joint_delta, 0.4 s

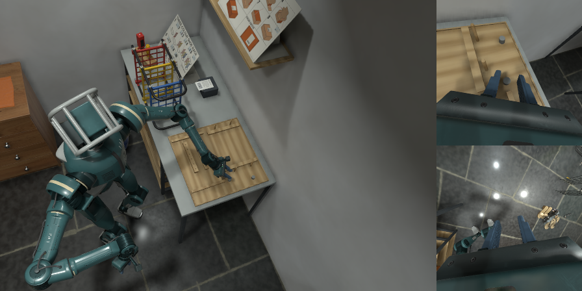R joints 116 70 -117 125 -95 94 -118, 367 -345 324, 3 -27 -96, -16 -95 26, 36. L joints 46 50 -74 77 17 -42 75, 598 389 94, 68 21 -70, 29 -96 -1, 36. Torso joints 458. Base. Camera 643 -493 1854, -9 50 -86, 91 40 14

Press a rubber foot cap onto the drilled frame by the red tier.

L486478503465480520510500 B500500500
